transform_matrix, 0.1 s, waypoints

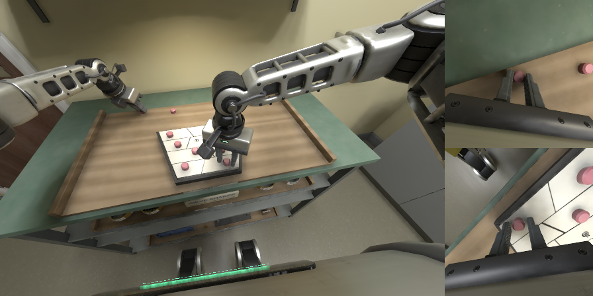R 354 -51 861, 0 0 -100, 43 90 0, 30. L 674 268 832, 37 -17 -91, -42 -91 0, 21. Base. Head -7 51. Camera 115 -9 1214, 62 -8 -78, -12 -99 0
right matrix: -0.902 0.431 0.003 0.354 0.431 0.902 0.000 -0.051 -0.002 0.002 -1.000 0.861; gripper: 0.030
left matrix: 0.827 -0.424 0.370 0.674 -0.386 -0.906 -0.174 0.268 0.409 0.001 -0.913 0.832; gripper: 0.021
base: 0.000 0.000 0.000
head: -0.123 0.891

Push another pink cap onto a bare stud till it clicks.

right matrix: -0.904 0.428 0.001 0.354 0.428 0.904 0.001 -0.051 0.000 0.001 -1.000 0.875
left matrix: 0.829 -0.424 0.364 0.675 -0.388 -0.905 -0.171 0.268 0.402 0.001 -0.916 0.852; gripper: 0.013
head: -0.109 0.873
